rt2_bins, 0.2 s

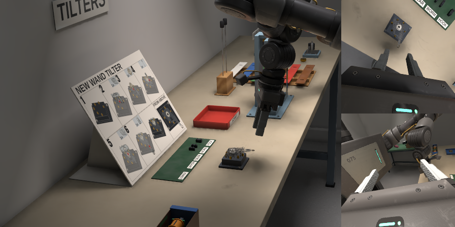R 377 -72 355, -50 86 -7, 87 50 0, 110. L 426 182 99, 22 11 -97, 43 -90 0, 45. Base. Camera -24 1592 672, 43 -84 -33, -90 -44 -6

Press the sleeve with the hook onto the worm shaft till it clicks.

0 128 128 128 128 128 128 0 134 131 114 125 135 128 214 128 128 128
